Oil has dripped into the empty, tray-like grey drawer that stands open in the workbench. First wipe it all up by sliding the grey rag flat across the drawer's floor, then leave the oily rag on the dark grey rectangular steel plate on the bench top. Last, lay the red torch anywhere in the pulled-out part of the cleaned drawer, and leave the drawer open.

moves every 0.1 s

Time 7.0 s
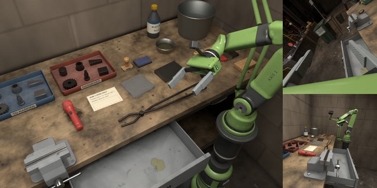C546 R535642391433525430443543570104

hold
R496503507500503500500
R491507517499507501500
R483513530499511501500
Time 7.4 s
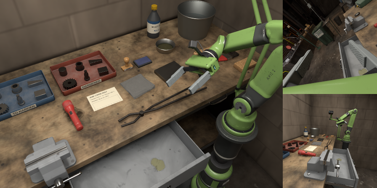C546 R532644395428523434447543573104

R477518541500514501500
R474521548501516501500
R473523551503516501500
R473523551506514501500
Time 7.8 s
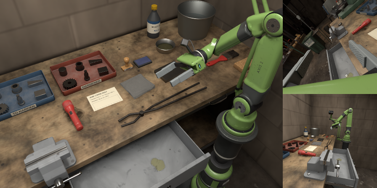C546 R521653416415523452464540584104

R474523552507513501500
R475524551509513500500
R474524552510512499500
R474524552511511499500
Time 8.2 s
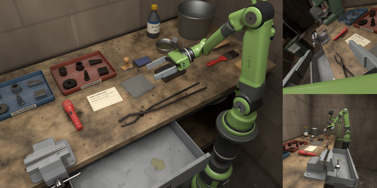C546 R510663438409528471479529593104

R475524552512511499500
R476524549512510498500
R476524549512510497500
R480529542511509496500
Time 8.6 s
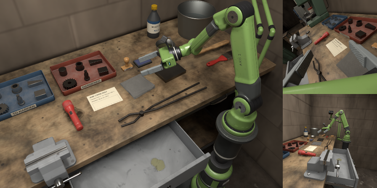C546 R500674459407534489493513599104

R487536531509508494500
R493542520507507491500
R497547511505506489500
R499548506504505488500
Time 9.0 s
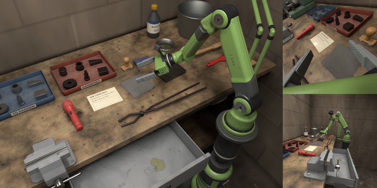C546 R497693466412547501503504600104

R500545504503504488500
R500533504503503491500
R500519502502501495500
R500508501
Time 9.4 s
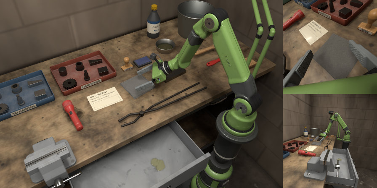C546 R497705468418556505506500600104

R500502500500500499500
R500500500
hold
hold
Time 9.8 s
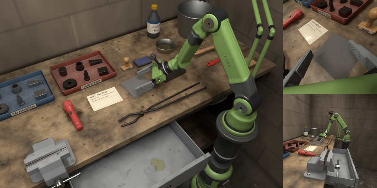C546 R497705468418557505507500600104

R500501500
R499503501
R498504502
R498504502
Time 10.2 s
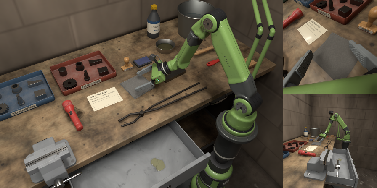C546 R496706468418557505507500600104

R499504502
R499504502
R498504502
R498504502
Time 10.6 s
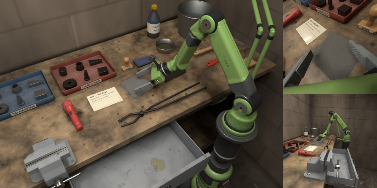C546 R496708469418557505506500600104

R498505501
R498505501
R498504502
R498504502
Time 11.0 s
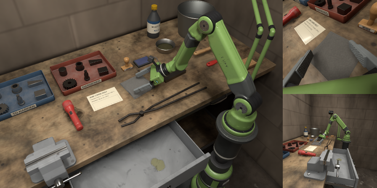C546 R495710470418557505507500600104

R499505501
R500505500
R500505500
R500506500
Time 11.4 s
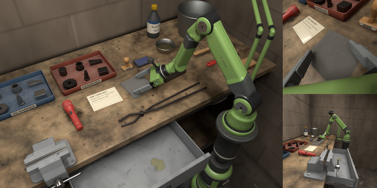C546 R495712470418557505507500600104

R500506500
R500506500
R500500500
hold
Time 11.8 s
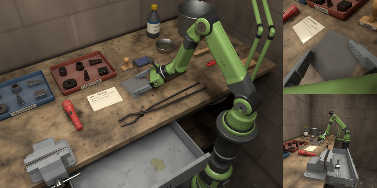C546 R495713470418556505507500600104

hold
hold
hold
hold
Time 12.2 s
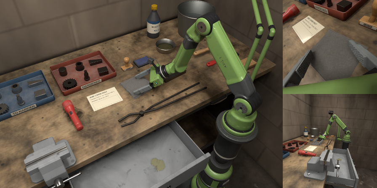C546 R495713470418557505507500600104

R500502500500500500496
R500503500500500500490
R500503500500500499490
R500503500500500499490
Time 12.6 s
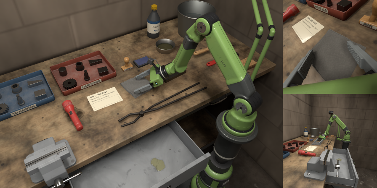C546 R495713470418557505507500600092

R500502500500500500490
R501502500500500500490
R501501500500500499490
R500501500500500499490
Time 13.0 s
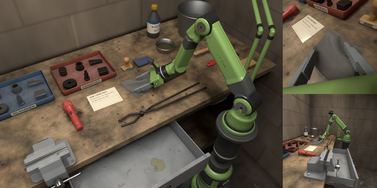C546 R495714470418557505506500600072

R499501500500500500490
R500500500500500500490
R500500500500500500490
R500500500500500500490
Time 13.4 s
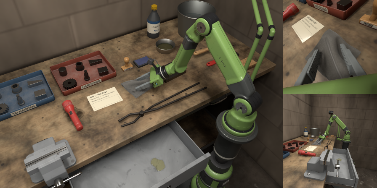C546 R495714470418557505506500600053

R500500500500501500490
R500499501500501500490
R500500500500500500490
R500500500501499500490
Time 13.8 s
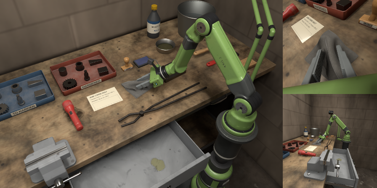C546 R495714470418557506507500600033

R500500500500500500490
R500500500500500500490
R500500500500500500490
R500500500500500500490
